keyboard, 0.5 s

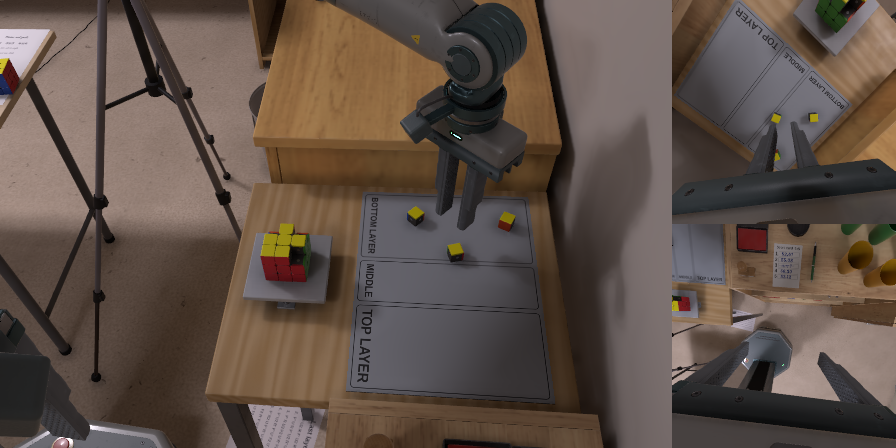R -212 406 102, 0 100 0, -17 0 -99, 128. L 127 664 565, -2 100 -1, -69 -1 73, 26. Base. Camera 1603, -4 77 64, 100 5 0

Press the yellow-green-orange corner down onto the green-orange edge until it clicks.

L> d47 f19 w12 q9
